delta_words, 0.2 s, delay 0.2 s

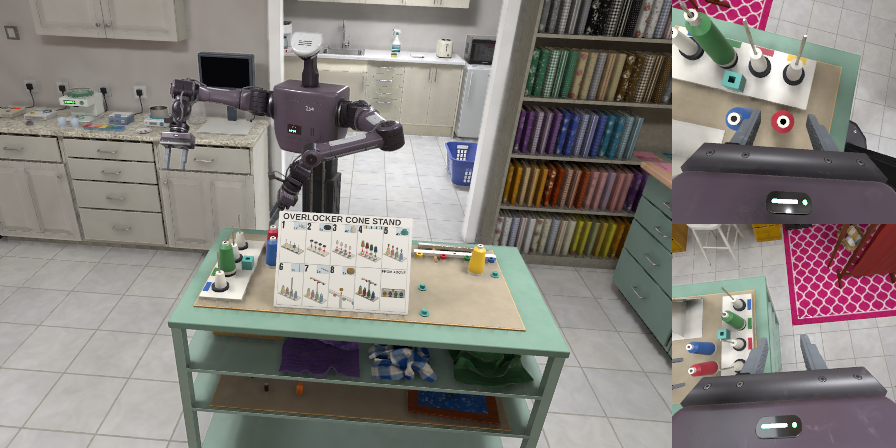R -547 649 1642, -4 82 -57, -100 0 8, 46. L -204 839 1655, -50 87 -4, -8 0 100, 65. Base. Camera 1808, 2 46 89, 100 -4 0

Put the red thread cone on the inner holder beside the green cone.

R right 0 L down 15 away 1 ccw 1 B500500500
